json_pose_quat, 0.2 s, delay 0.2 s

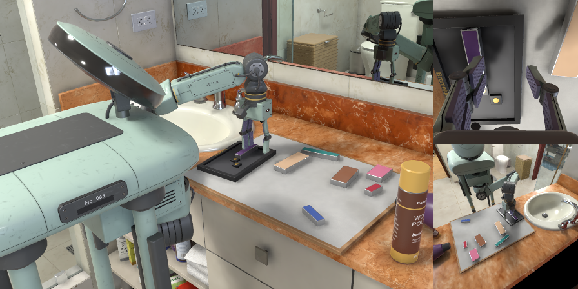R 645 107 67, 0 0 -100, 14 -99 0, 57. Base. Camera -269 -825 673, 57 71 -42, 76 -65 -6
{"arm": {"position": [0.645, 0.107, 0.067], "rotation": [0.001, -0.998, -0.068, 0.000], "gripper": 0.057}, "base": [0.000, 0.000, 0.000]}

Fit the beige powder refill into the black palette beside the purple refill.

{"arm": {"position": [0.647, 0.030, 0.064], "rotation": [-0.001, -0.999, -0.037, -0.002]}}
